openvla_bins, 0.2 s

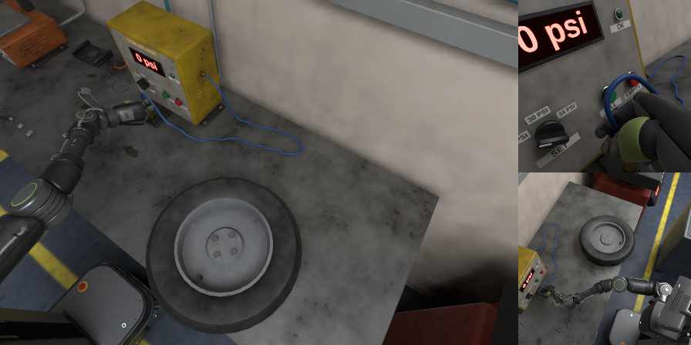R -409 -253 976, 2 -52 86, 100 2 -1, 0, tips 8 52 109, 24 64 112, 4 68 114, -12 46 57, -25 44 52. Camera 817, 0 -50 -87

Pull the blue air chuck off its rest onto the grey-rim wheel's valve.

127 127 119 128 128 128 0 128 128 128 128 128 128 128 128 128 128 128 128 128 128 128
